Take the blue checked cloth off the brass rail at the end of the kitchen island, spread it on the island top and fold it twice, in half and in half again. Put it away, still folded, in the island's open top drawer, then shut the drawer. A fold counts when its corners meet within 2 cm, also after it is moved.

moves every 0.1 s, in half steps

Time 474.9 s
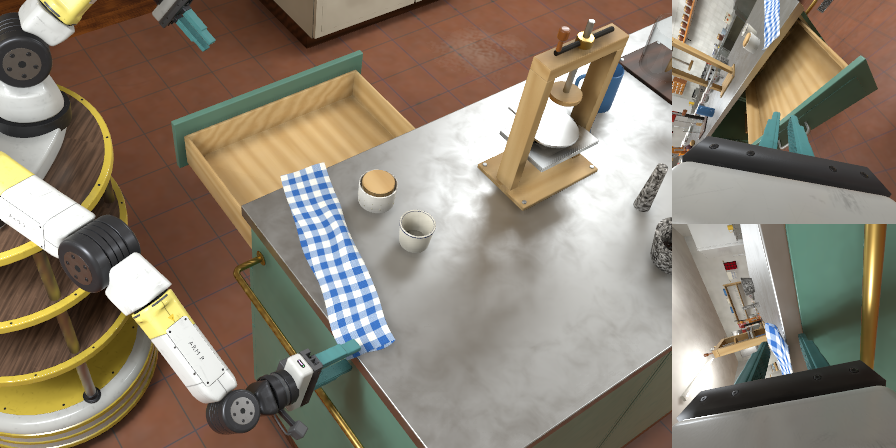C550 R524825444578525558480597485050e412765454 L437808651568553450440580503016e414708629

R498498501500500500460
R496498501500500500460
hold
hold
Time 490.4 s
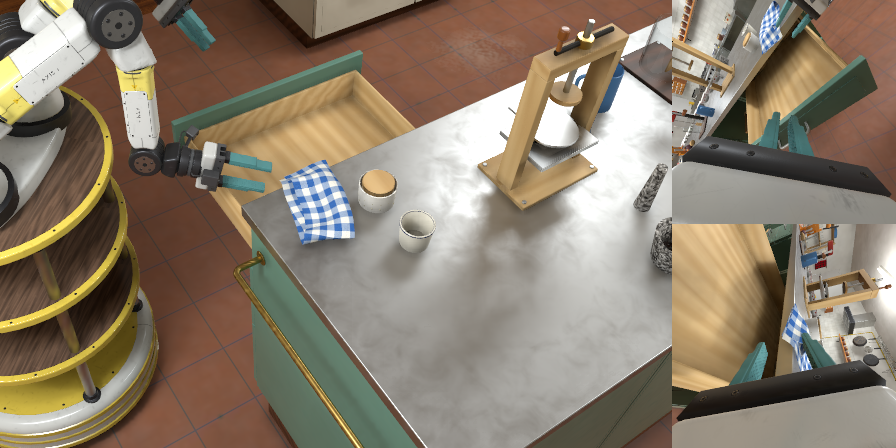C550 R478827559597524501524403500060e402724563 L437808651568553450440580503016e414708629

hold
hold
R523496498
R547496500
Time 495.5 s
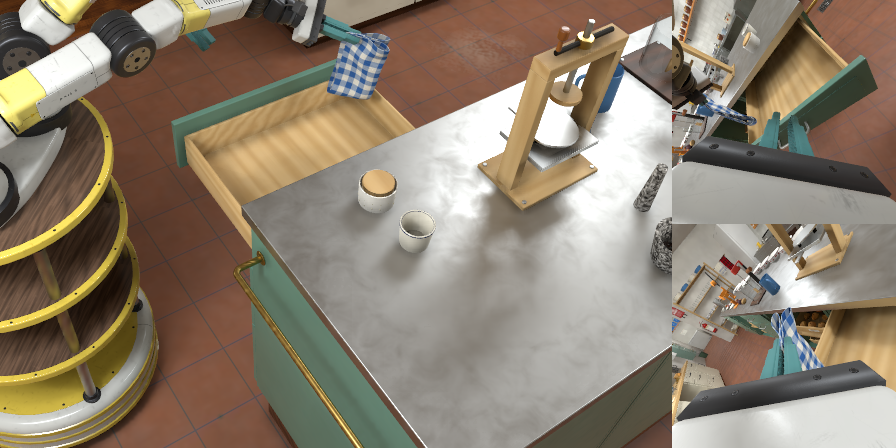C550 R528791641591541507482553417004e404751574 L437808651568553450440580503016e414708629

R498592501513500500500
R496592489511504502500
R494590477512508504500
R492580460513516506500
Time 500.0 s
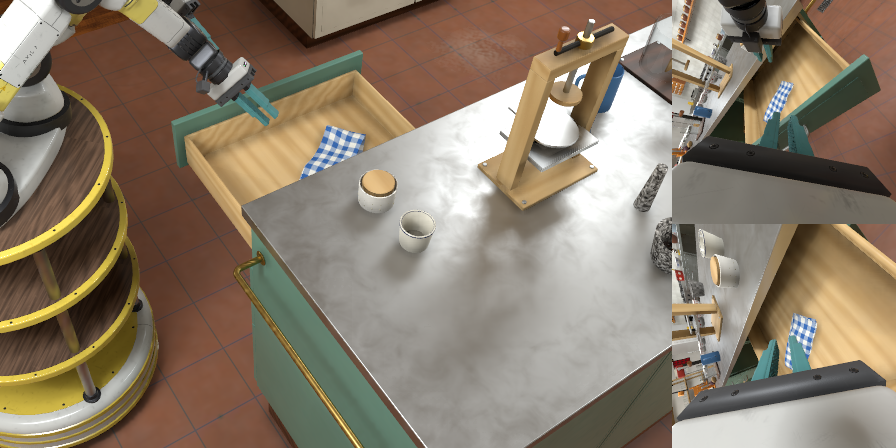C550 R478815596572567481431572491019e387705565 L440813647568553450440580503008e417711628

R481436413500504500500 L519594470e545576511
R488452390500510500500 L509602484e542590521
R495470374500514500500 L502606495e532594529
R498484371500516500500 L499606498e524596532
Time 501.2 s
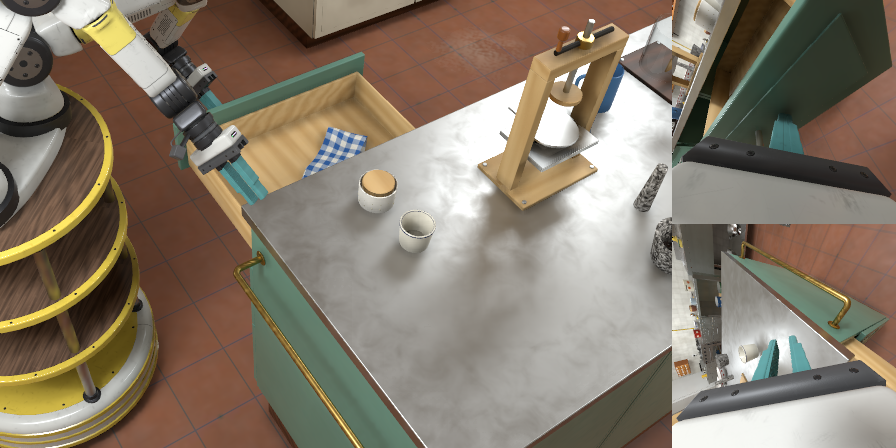C550 R476801516563567461431572512019e383684531 L449857634568553450440580502000e431745632

R499490368499516498500 L531500450
R499490368500516500500 L541498436
R499490373500516500500 L552498420e526484435
R499492386500514500500 L558498409
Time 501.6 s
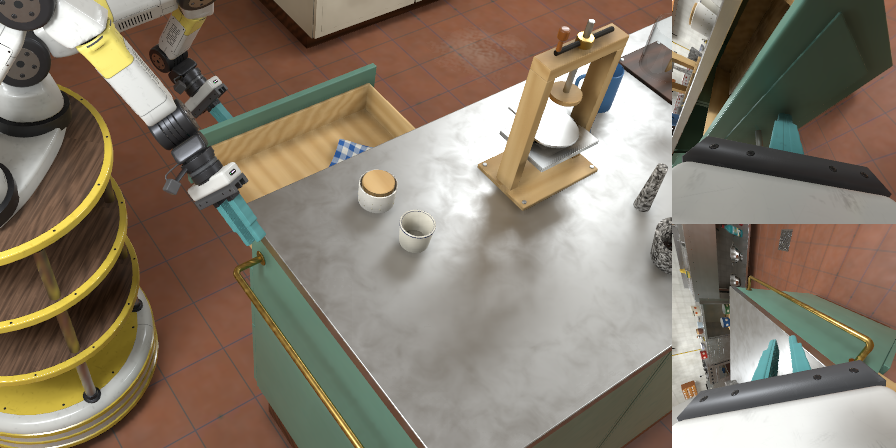C550 R476799488558567454433572520019e384683520 L457857621568554450439580503000e435742622

R498492405500512500500 L560498406
R496494431500508500500 L560498406
R497496456500504500500 L561498405
R499496479 L561498404
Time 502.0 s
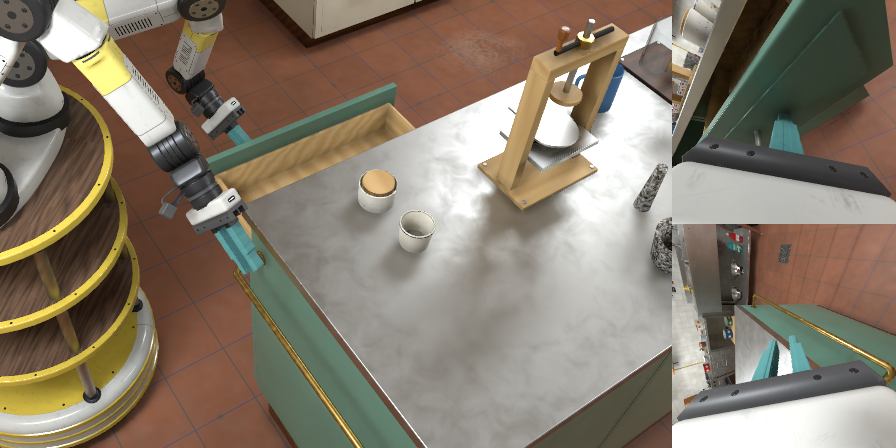C550 R476798472555567450435572524019e385683514 L470857601568554451439579503000e438738608

L561496404e511488426
L561496404
L561496404
L559496404
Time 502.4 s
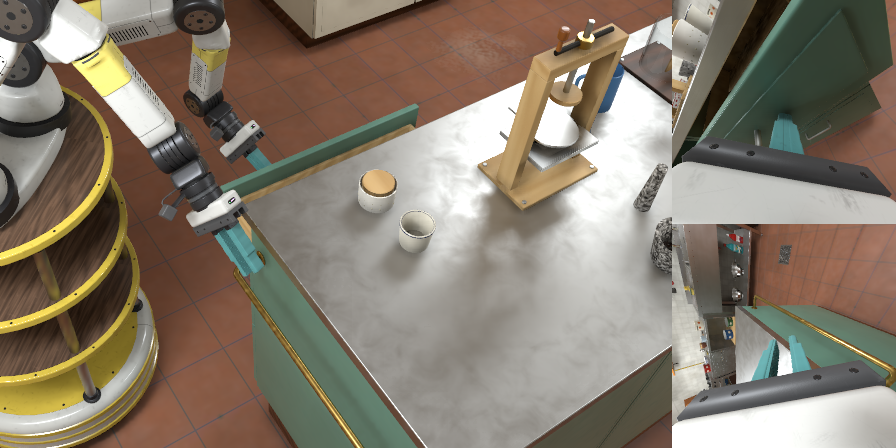C550 R476798472555567450435572524019e385683514 L484857582568554451439579503000e440736593

L555496410
L546496426
L535496443
L525496457
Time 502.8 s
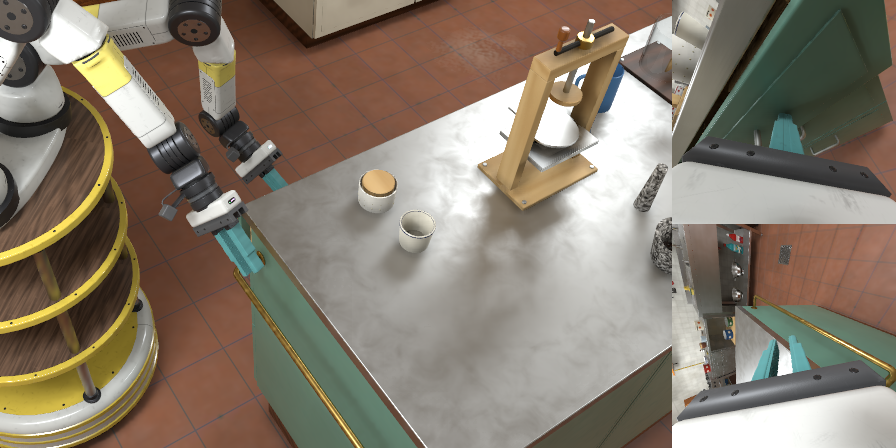C550 R476798472555567450435572524019e385683514 L494857566568554451439579503000e440735583

L520496467
L517496470
L517498470
L515498471
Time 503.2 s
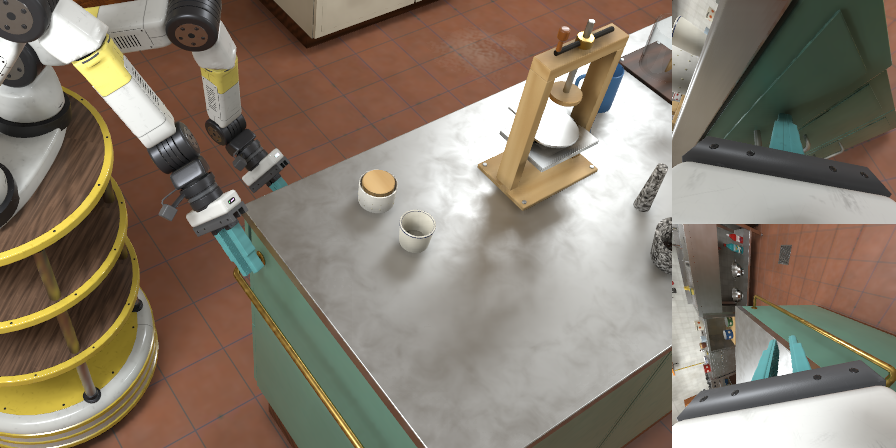C550 R476798472555567450435572524019e385683514 L498857559568554450439580503000e440735579

L511498479
L507496489
hold
hold
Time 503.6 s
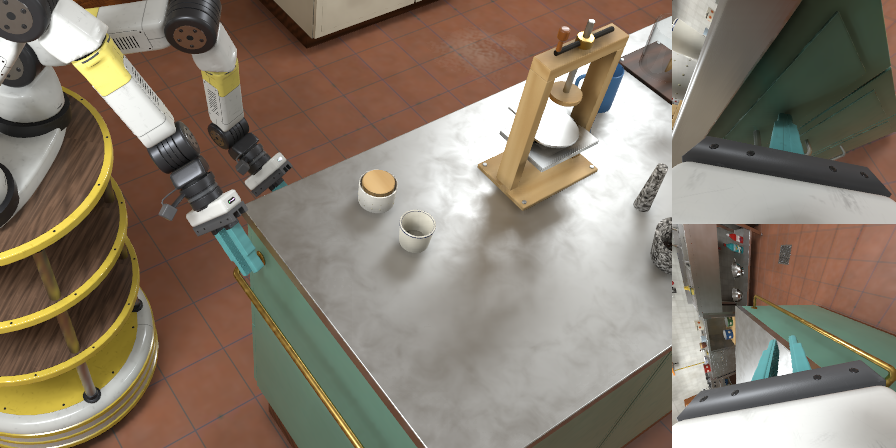C550 R476798472555567450435572524019e385683514 L499857557568554450439579503000e440735578

R497500499
L499496503
L488496519
L474492539500500500540
L465482549500500500540
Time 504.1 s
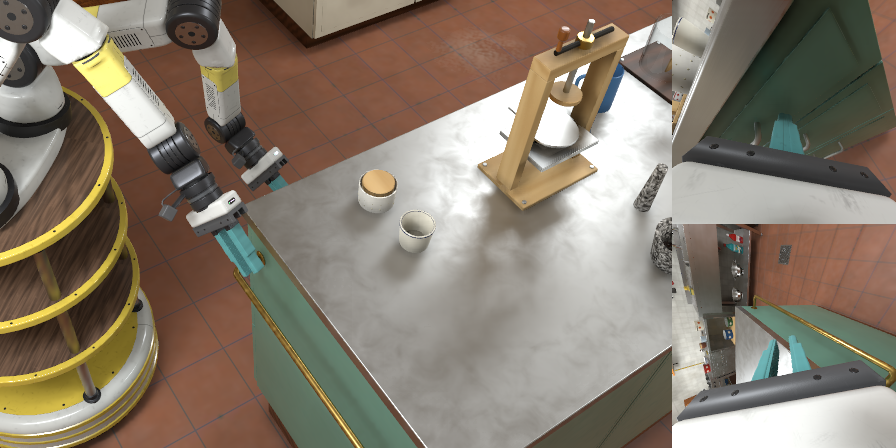C550 R476798472555567450435572524019e385683514 L496856563568554450439579503000e440734581

L460470555500500500540
R497498499 L459458562500500500540
L456454565500500500540e485464535
L456454561500500500540
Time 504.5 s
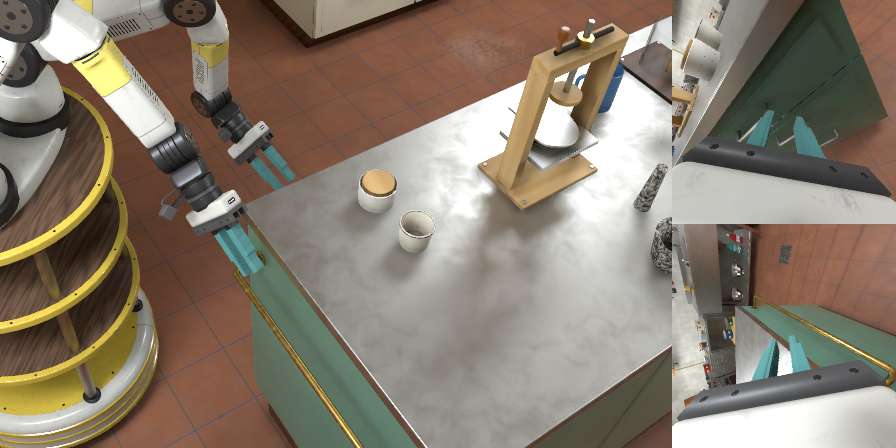C550 R476798472555567450435572524019e385683514 L487848576568554450439579503047e437727588

L463460552499500498524
L474470539
L483480523
L491490510
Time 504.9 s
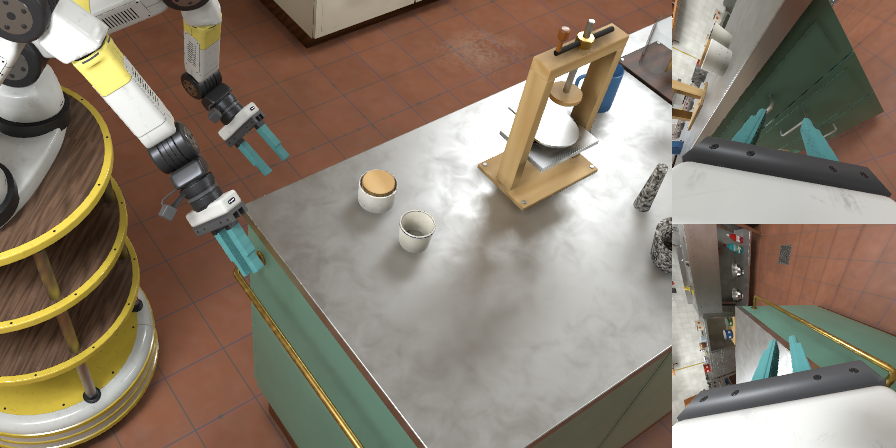C550 R476798472555567450435572524019e385683514 L482842584569553450440580502060e434721594

L496496501
hold
hold
hold
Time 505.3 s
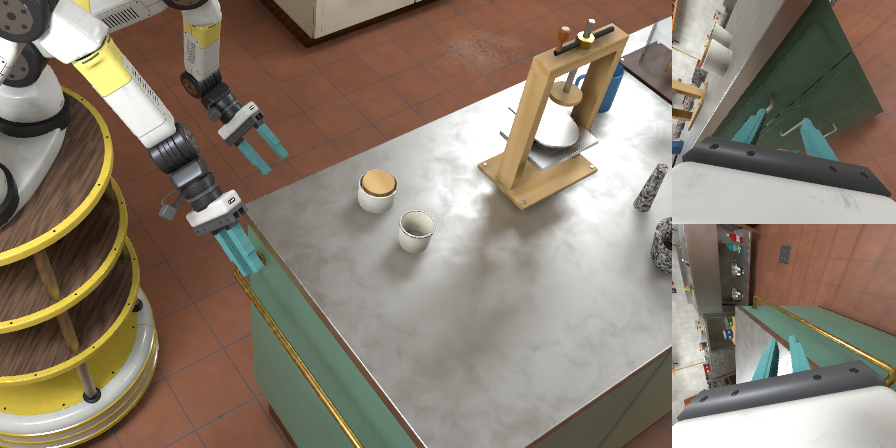C550 R476798472555567450435572524019e385683514 L482842584569553450440580502060e434721595

hold
hold
hold
hold
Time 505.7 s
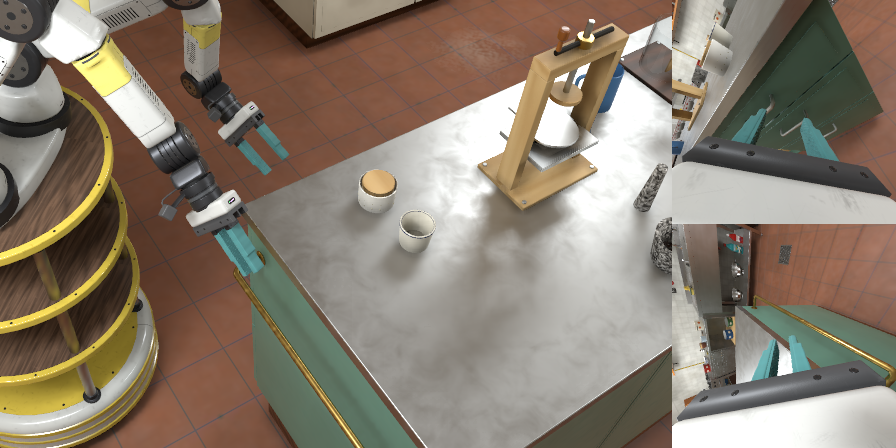C550 R476798472555567450435572524019e385683514 L482842584569553450440580502060e434721595

done
